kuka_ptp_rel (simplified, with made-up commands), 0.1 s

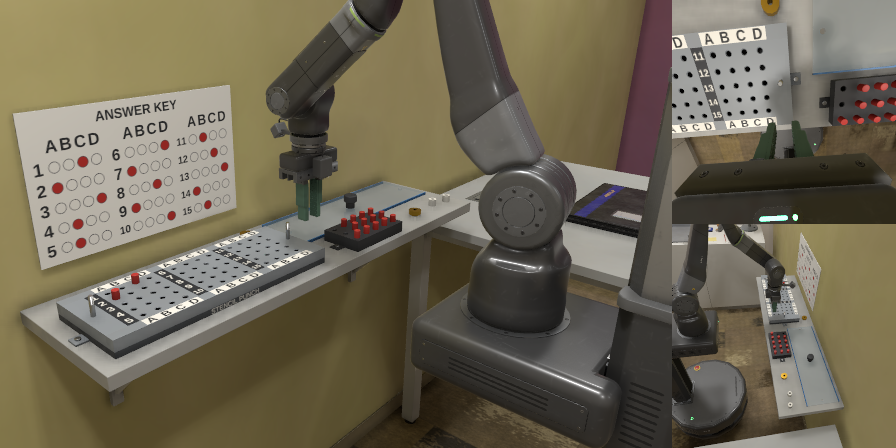R joints -12 31 102 0 47 12, 476 22 104, 0 0 -100, -1 -100 0, 21. Torso joints 487. Base. Camera -270 814 498, 61 -71 -36, -76 -65 1

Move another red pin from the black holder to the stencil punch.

PTP_REL {A1 3.10, A2 0.04, A3 0.82, A4 -0.01, A5 -0.87, A6 -3.10}
